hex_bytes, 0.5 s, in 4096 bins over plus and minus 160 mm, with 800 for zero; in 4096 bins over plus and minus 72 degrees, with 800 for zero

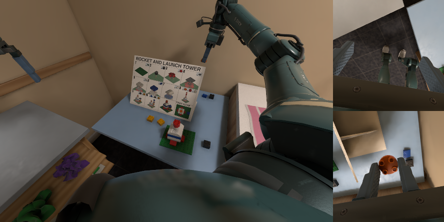R 203 228 610, -13 99 6, 40 0 92, 31. L -445 169 274, -1 100 0, 87 1 50, 110. Base. Head -30 46. Camera 1309, 0 72 70, 100 0 0

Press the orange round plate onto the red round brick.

78B4115AB7FA7FD7FCD09800800800800800800000800800800800800
